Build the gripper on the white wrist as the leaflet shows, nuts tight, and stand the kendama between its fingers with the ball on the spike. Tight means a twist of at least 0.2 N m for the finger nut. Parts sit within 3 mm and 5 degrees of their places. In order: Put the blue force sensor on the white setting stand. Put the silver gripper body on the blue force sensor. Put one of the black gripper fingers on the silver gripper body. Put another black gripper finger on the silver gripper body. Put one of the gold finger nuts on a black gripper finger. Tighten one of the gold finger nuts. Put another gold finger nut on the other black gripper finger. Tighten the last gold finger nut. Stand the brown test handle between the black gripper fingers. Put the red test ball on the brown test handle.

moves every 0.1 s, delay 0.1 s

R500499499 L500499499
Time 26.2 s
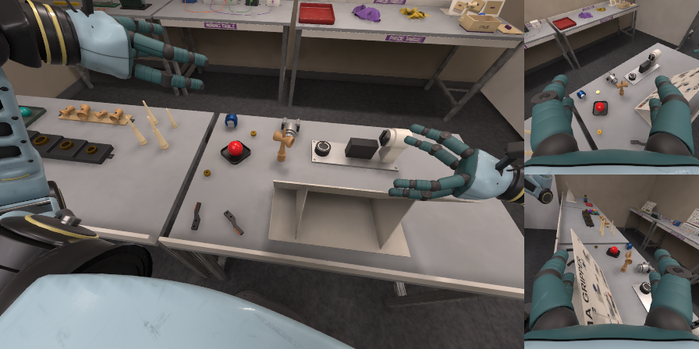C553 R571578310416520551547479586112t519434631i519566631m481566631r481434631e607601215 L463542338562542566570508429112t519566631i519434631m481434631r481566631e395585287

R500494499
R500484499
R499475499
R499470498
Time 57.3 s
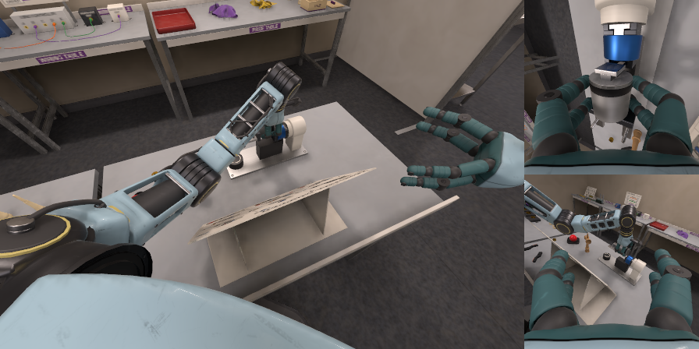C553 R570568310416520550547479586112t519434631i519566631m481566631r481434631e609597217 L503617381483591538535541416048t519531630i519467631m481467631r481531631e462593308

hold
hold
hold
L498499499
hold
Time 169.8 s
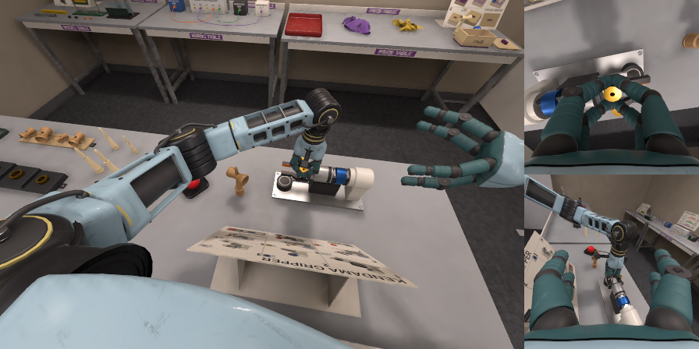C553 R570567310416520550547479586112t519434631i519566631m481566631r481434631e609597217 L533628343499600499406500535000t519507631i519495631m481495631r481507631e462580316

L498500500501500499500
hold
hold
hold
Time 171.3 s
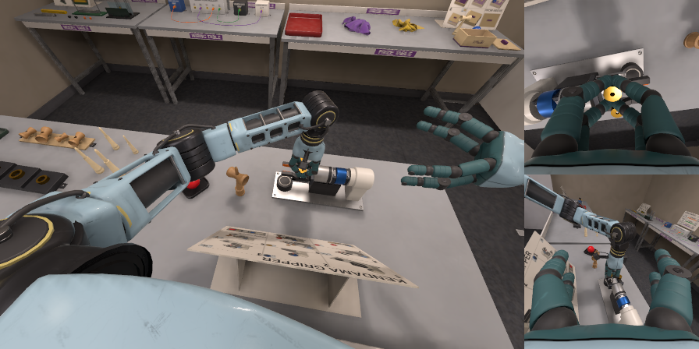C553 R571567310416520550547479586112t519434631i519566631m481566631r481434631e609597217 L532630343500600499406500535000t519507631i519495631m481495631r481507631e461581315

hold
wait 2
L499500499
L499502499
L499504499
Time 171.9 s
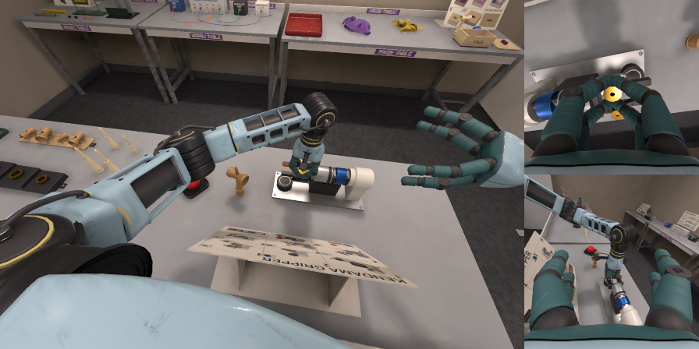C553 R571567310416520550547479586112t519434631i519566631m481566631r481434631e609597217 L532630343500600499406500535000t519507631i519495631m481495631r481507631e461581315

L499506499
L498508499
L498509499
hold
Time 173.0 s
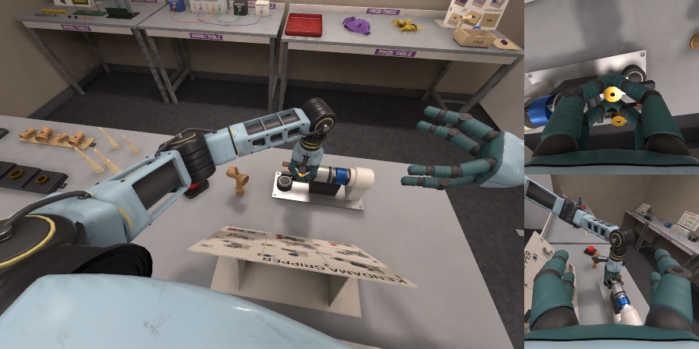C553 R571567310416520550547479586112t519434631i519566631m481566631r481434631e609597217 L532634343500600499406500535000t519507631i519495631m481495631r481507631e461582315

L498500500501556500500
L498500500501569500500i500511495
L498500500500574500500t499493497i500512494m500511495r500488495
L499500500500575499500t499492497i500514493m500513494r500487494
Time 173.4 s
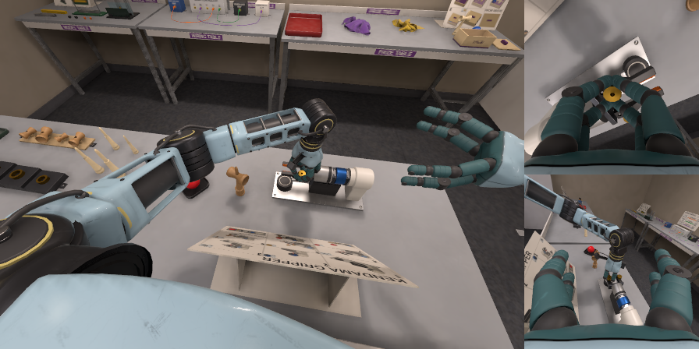C553 R571567310416520550547479586112t519434631i519566631m481566631r481434631e609597218 L532634343500600500441500581000t519506630i519494631m481496631r481508631e460580316

L499500500500576500500t499491496i500515492m500514493r500486493
L499500500500576500500
L499500499500576500500
L499500499500576500500
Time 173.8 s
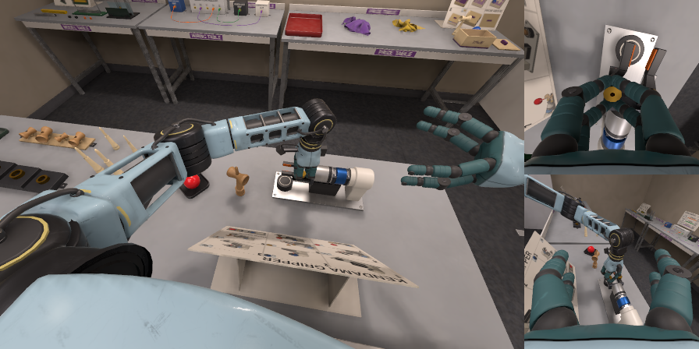C553 R571567310416520550547479586112t519434631i519566631m481566631r481434631e610597217 L532634343500600500521500598000t519506630i519495631m481496631r481507631e460577318

L499499499500576500500
L499499499500576500500
L499499499500576500500
L499499499500576499500
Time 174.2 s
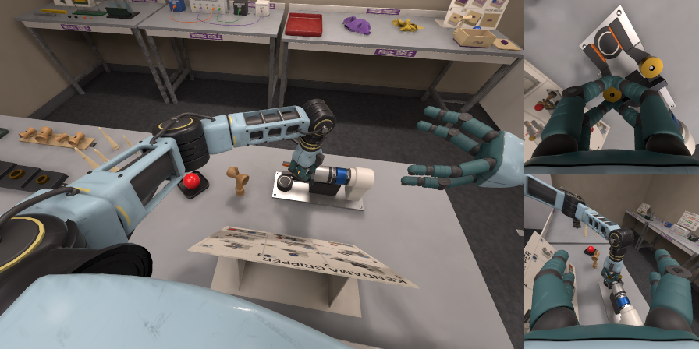C553 R571567310416520550547479586112t519434631i519566631m481566631r481434631e610597217 L532634343500600500587500550000t519504630i519496630m481498630r481505630e460574318

L499499499500576499500
L499499499500576500500
L499499499500576500500
L499499499500575500500
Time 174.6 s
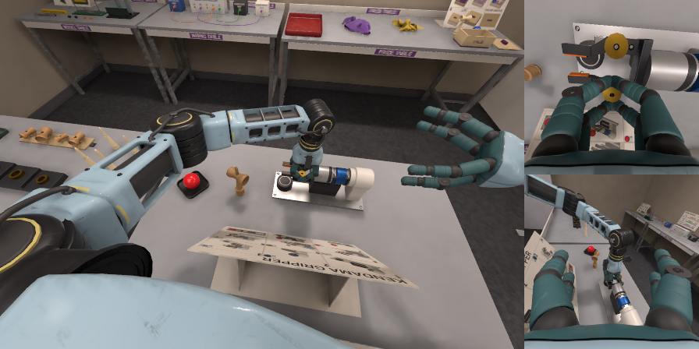C553 R571567310416520550547479586112t519434631i519566631m481566631r481434631e610597217 L532634343500600500595500469000t519504630i519496630m481498630r481506630e460572319

L499499499500575500500
L499499500500575500500
L499499500500576499500
L499499500500576499500
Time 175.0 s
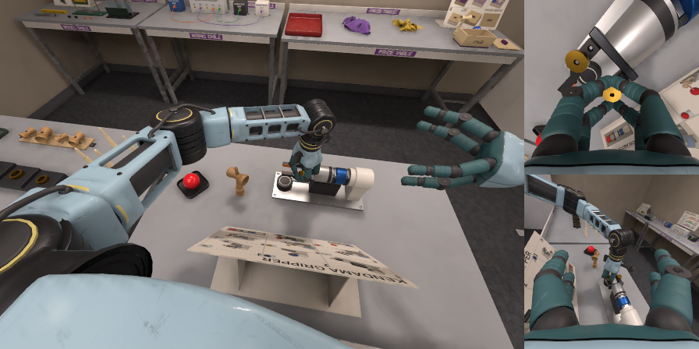C553 R571567310416520550547479586112t519434631i519566631m481566631r481434631e609597217 L532634343500600500541500409000t519504630i519496630m481499630r481506630e459570319

L498499499500576500500
L498499499500576500500
L498499499500576500500
L498499499500576500500
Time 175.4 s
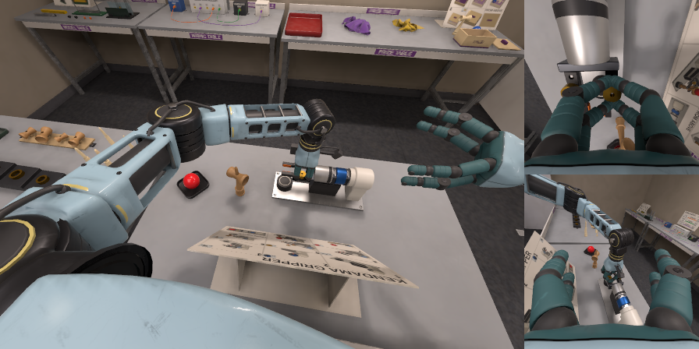C553 R571568310416520550547479586112t519434631i519566631m481566631r481434631e609597217 L532634343500600500459500409000t519504630i519496630m481499630r481506630e459568320

L498500499500564500500t500495497i500511494m500509495r500489494
L498500499500541500500t500500499i500504497m500501498r500496497
L498499500500520500500t500507501i500495500m500492501r500504500
Lt500509502i500492501m500489502r500508502
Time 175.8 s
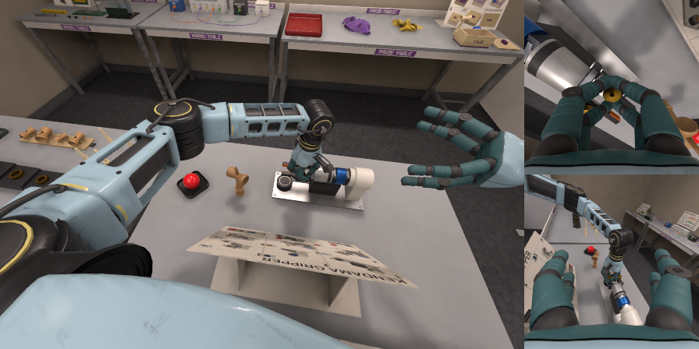C553 R570567310416520550547479586112t519434631i519566631m481566631r481434631e609597217 L532634343500600500413500452000t519505629i519495630m481498629r481505629e459568320

Li500492501m500488502r500509502
Li500493501m500491501r500505501
L499500499m500497500
Li500499500
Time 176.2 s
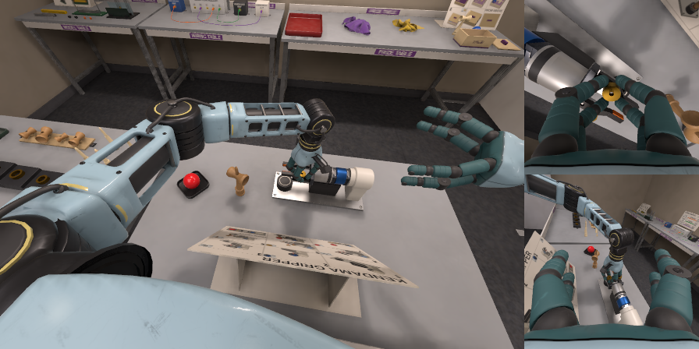C553 R571567310416520550547479586112t519434631i519566631m481566631r481434631e609597217 L532634343500600500411500454010t519513631i519487631m481486631r481513631e459567320

Li500501500m500501500
hold
hold
L499497499500477500500
L499496499500453500500
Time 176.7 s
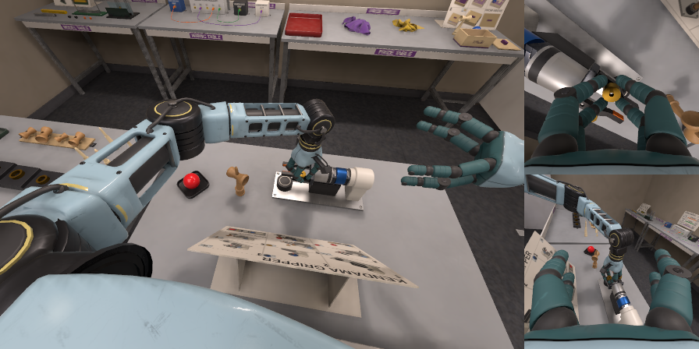C553 R571567310416520550547479586112t519434631i519566631m481566631r481434631e609597217 L532634343500600500413500451010t519513631i519487631m481487631r481513631e459568320

L499495499500434500500e500506498
L499497499500427500500
L498498499500425500500
L498499499500425500500
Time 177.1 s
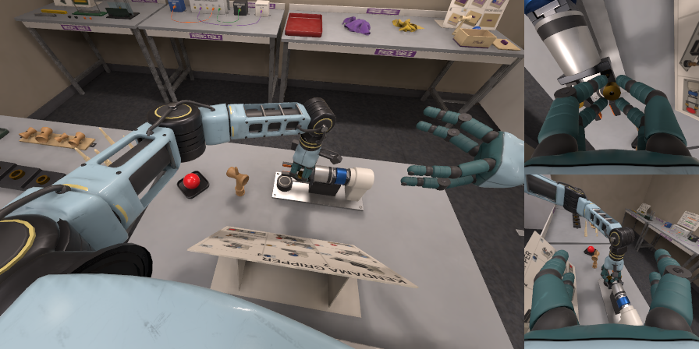C553 R571568310416520550547479586112t519434631i519566631m481566631r481434631e609597217 L532633343500600500470500405010t519513631i519487631m481487631r481513631e459569320

L498499499500425500500
L499499498500425500500
L499499499501424500500
L499499499501424500500
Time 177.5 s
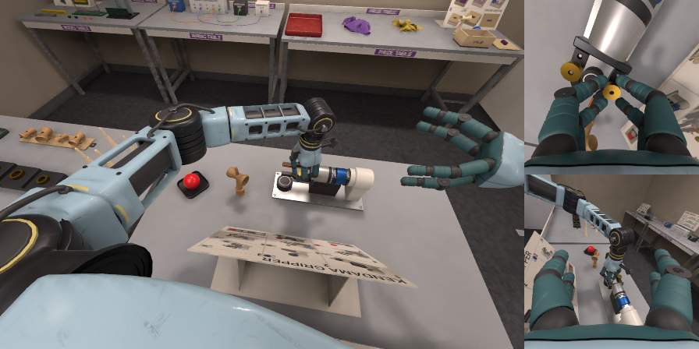C553 R571568310416520550547479586112t519434631i519566631m481566631r481434631e609597217 L532633343500600500551500414010t519513631i519487631m481487631r481513631e459571319

L499499499501424500500
L499499499500425500500
L499499499500425499500
L499499499500425499500
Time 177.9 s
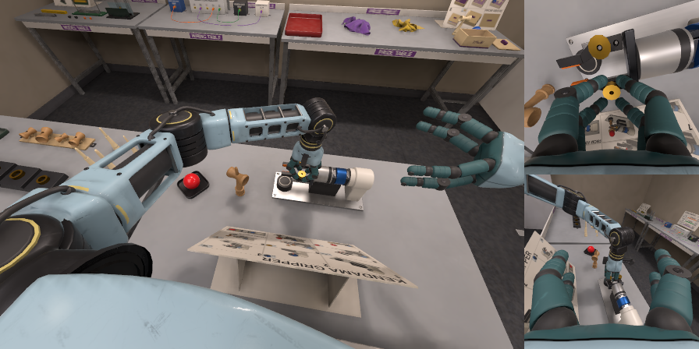C553 R571568310416520550547479586112t519434631i519566631m481566631r481434631e609597217 L532633343500600500598500480010t519513631i519487631m481487631r481513631e459572319

L498500499500424500500
L498500499500424500500
L498500499500424500500
L499499499500425500500
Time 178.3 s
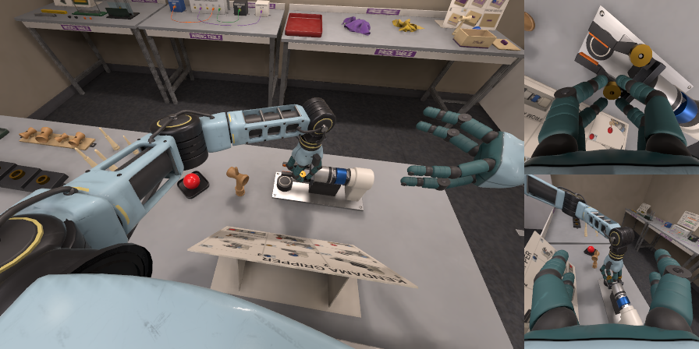C553 R571568310416520550547479586112t519434631i519566631m481566631r481434631e609597217 L532633343500600500581500559010t519513631i519487631m481487631r481513631e459574318

L499499499500425500500
L499500499500425500500e503510496
L499499499500424500500
L499499499500424500500
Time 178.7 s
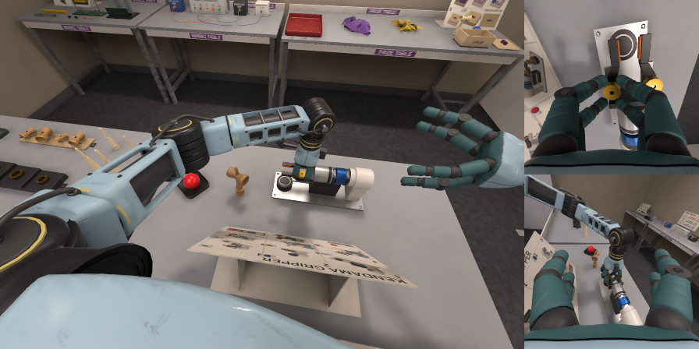C553 R571568310416520550547479586112t519434631i519566631m481566631r481434631e609597217 L532633343500600500510500599010t519513631i519487631m481487631r481513631e459577317

L499500499500424500500
L499500499500425500500
L498500499500425500500
L498500500500425500500t500494500i500505500m500505500r500495500
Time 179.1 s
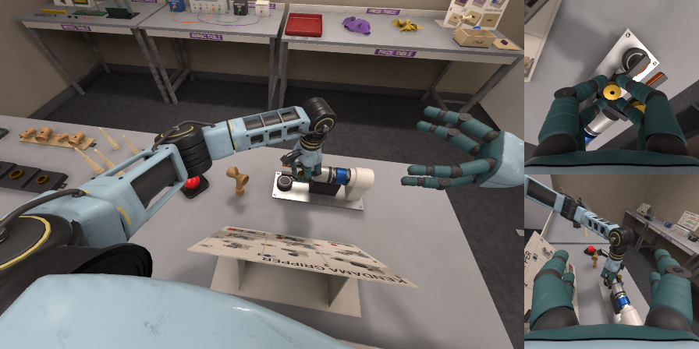C553 R571568310416520550547479586112t519434631i519566631m481566631r481434631e609597217 L532633343500600500433500574010t519513631i519487631m481487631r481513631e460580316

L499501500500424500500
L499503499500428500500t500494500i500505500m500505500r500495500
L499502499500449500500t500495500i500506500m500505500r500495500
L498501499500474499500m500505500r500495500
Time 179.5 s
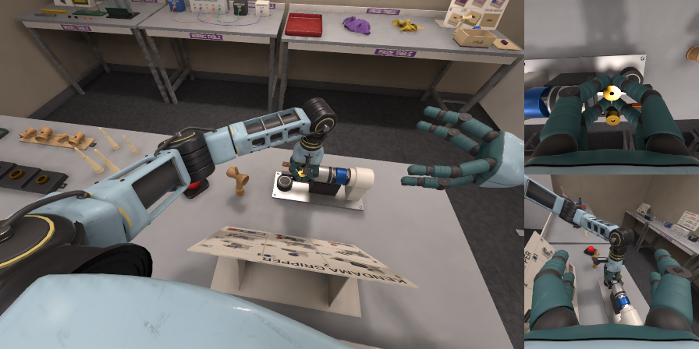C553 R571568310416520550547479586112t519434631i519566631m481566631r481434631e609597217 L532633343500600500400500506000t519507632i519492631m481492631r481508631e461583315

L498500499501495499500t500497498i500504498m500503498r500497498
L498500499501508500500t500492496i500511495m500510495r500490496
L498500499500530500500t500489495i500516492m500516493r500485493
L499499499500552500500t500489495i500516492m500516493r500485493
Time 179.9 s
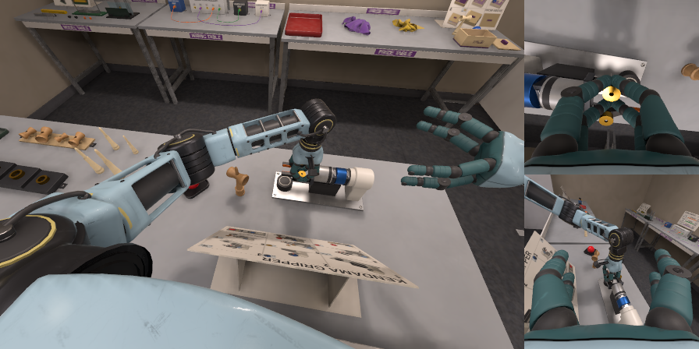C553 R571568310416520550547479586112t519434631i519566631m481566631r481434631e609597217 L532634343500600500400500509000t519505631i519493631m481494631r481506631e461583315

L499499499500569500500t500492497i500512495m500510496r500490496
L499499499500577500500t499491497i500514494m500511495r500489495
L498499499500579500500t499490496i500515493m500513494r500487494
L498500500500580500500t499490495i500517492m500514493r500485493
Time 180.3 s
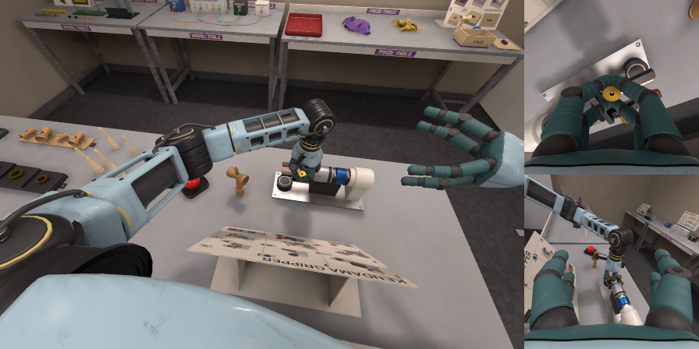C553 R571568310416520550547479586112t519434631i519566631m481566631r481434631e609597217 L532634343500600500436500577000t519504631i519493632m481495631r481506631e460579316

L498500500500580500500e501493503
L499499500500580500500t500493496i500514494m500511495r500489495
L499499499500580500500t500492496i500514493r500488494
L499499499500580500500i500515493m500512494r500487494
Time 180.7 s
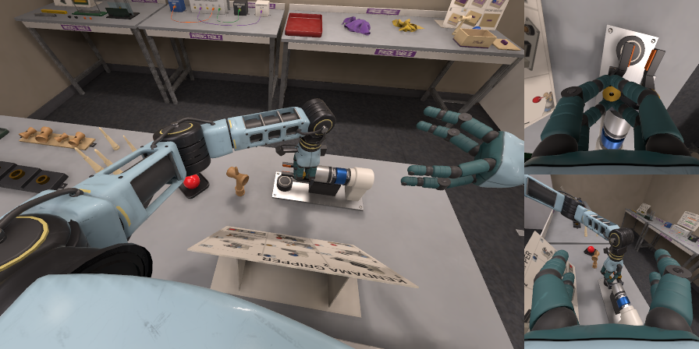C553 R571568310416520550547479586112t519434631i519566631m481566631r481434631e609597217 L532634343500600500519500598000t519504631i519493632m481495631r481506631e460577317

L499500499500580500500i500516492m500513493r500486493
L499500499500580500500
L499499500501580500500
L499500500500580500500t499491495
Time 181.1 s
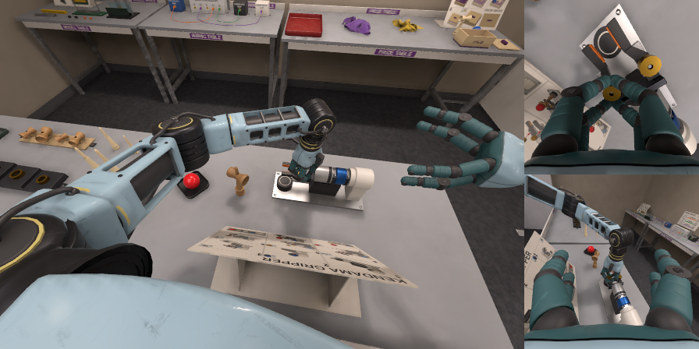C553 R571568310416520550547479586112t519434631i519566631m481566631r481434631e609597217 L532634343500600500588500548000t519504631i519493632m481495631r481506631e460574318

L499499500500580500500
L498500499500580500500m500514493
L498499499500580500500i500517492r500485493
L498499499500580499500t500492496
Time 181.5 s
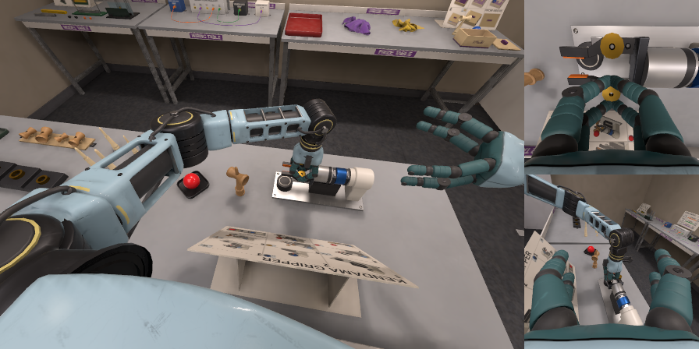C553 R571568310416520550547479586112t519434631i519566631m481566631r481434631e609597217 L532634343500600500593500462000t519502630i519495631m481497630r481505630e459572319

L499499500500580500500
L499499500500580500500
L499499500500580500500
L499500500500580500500
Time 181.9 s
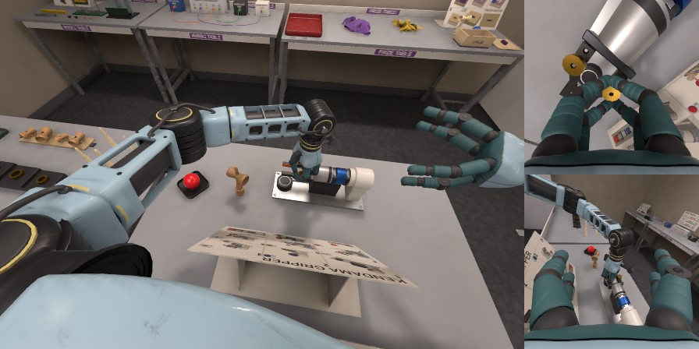C553 R571568310416520550547479586112t519434631i519566631m481566631r481434631e609597217 L532634343500600501530501404000t519502630i519494632m481497630r481505631e460570320

L499500499500580500500i500515492m500511494r500487493
L499500499500580500500
L499499499500580500500m500511494
L499499500500576500500
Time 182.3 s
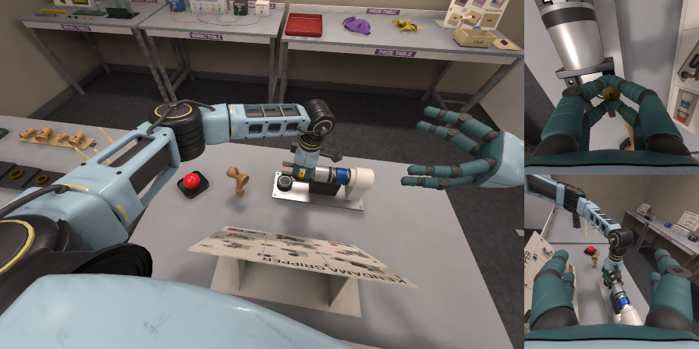C553 R571568310416520550547479586112t519434631i519566631m481566631r481434631e610597217 L532634343500600501445501417000t519502630i519494632m481497630r481505631e459568320

L499499499500556501500t499497498i500511494m500506496r500491495
Lt499505500i500501497m500497499r500500498
Lt499510501i500494499m500490501r500507500
Lt500511502i500492500m500489502r500508501
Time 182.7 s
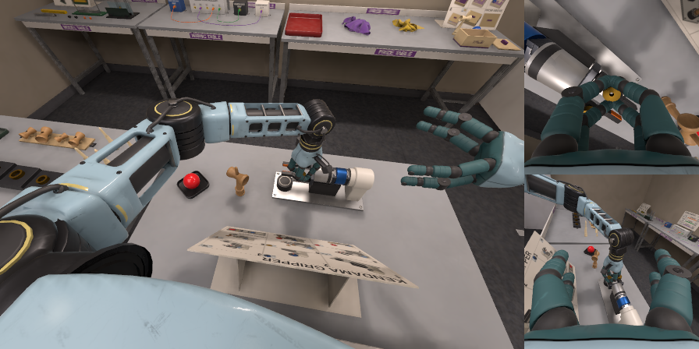C553 R571568310416520550547479586112t519434631i519566631m481566631r481434631e609597217 L532634343500600501412500452000t519506630i519493630m481495629r481507630e460567320

L499499499500501500500t500509502i500492501m500489503r500508501
Li500496501
Lt500501500i500499500m500499500r500501500
Lt500499500
